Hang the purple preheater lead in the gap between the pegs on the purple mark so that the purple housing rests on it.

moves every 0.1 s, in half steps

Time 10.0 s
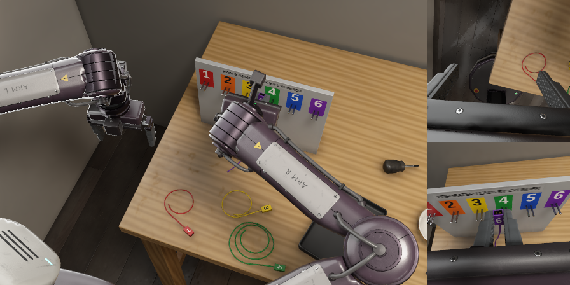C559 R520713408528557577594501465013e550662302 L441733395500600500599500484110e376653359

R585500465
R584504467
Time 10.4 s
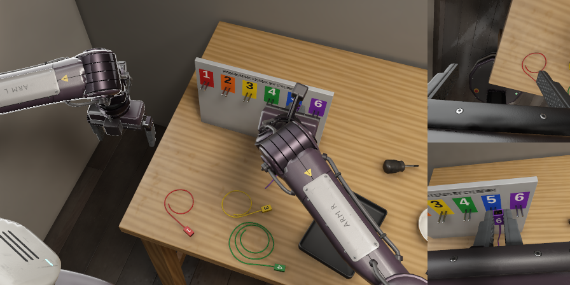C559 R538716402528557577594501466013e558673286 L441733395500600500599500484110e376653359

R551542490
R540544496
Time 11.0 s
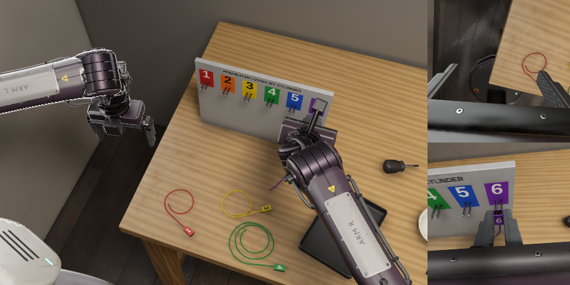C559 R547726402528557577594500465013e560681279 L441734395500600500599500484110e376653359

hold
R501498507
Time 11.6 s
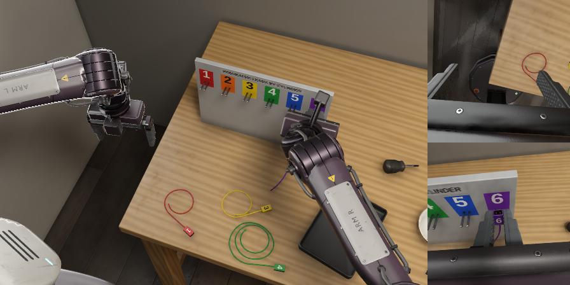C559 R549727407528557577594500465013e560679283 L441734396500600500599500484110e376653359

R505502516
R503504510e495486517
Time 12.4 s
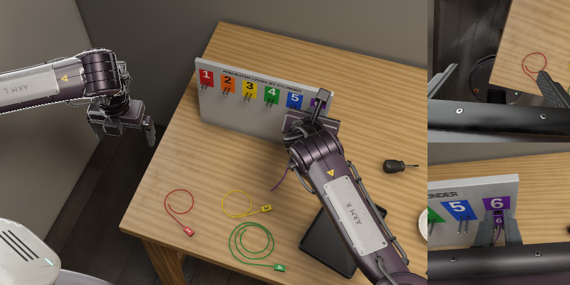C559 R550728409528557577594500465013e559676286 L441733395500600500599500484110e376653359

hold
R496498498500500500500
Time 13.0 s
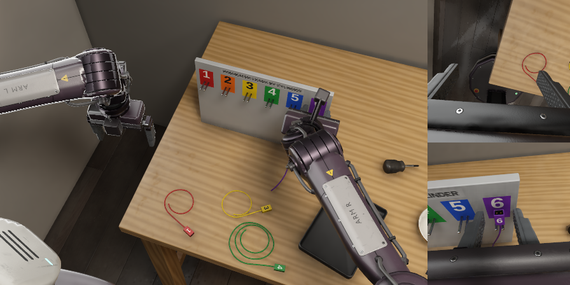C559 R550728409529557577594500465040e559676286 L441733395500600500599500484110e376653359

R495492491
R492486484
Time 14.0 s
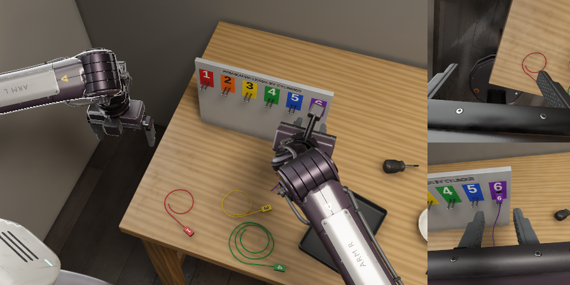C559 R543714390529557577594500465040e560683273 L441733395500600500599500484110e376653359

R494492489
hold
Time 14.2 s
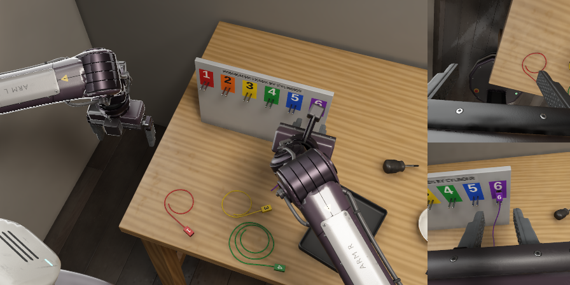C559 R543714390529557577594500465040e560684273 L441733395500600500599500484110e376653359

hold
hold
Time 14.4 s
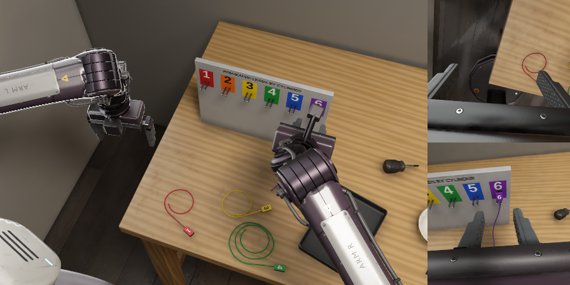C559 R543714390529557577594500465040e560684273 L441734395500600500599500484110e376653359

hold
hold
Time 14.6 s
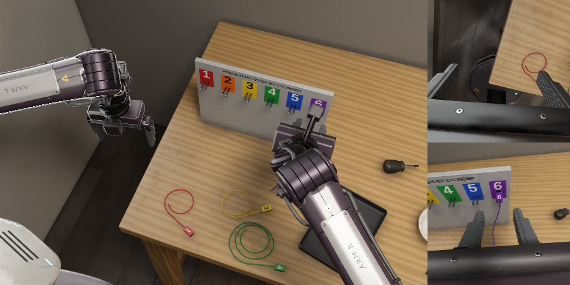C559 R543714390529557577594500465040e560684273 L441734395500600500599500484110e376653359

hold
hold
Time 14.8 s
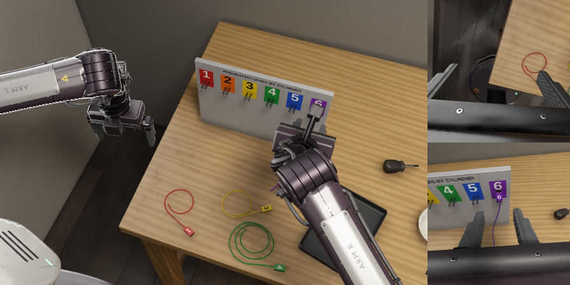C559 R543714390529557577594500465040e560683273 L441733395500600500599500484110e376653359

hold
hold
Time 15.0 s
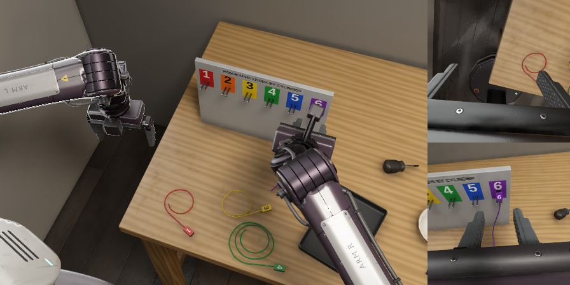C559 R543714390529557577594500465040e560683273 L441733395500600500599500484110e376653359

hold
hold
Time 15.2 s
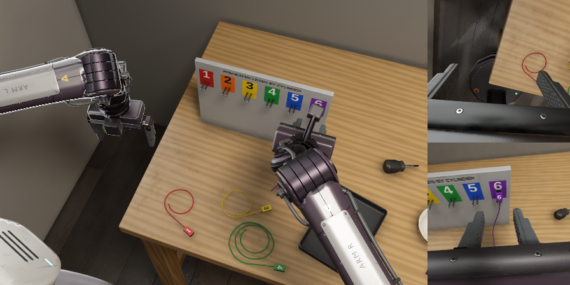C559 R543714390529557577594500465040e560683273 L441733395500600500599500484110e376653359

hold
hold
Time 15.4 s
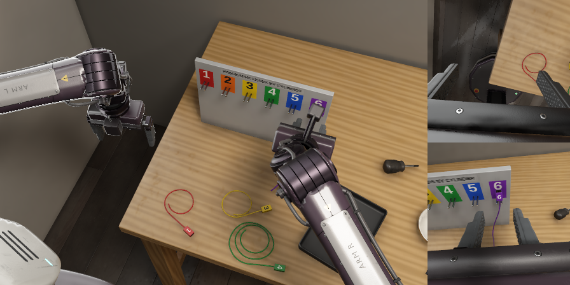C559 R543714390529557577594500465040e560683273 L441733395500600500599500484110e376653359

done
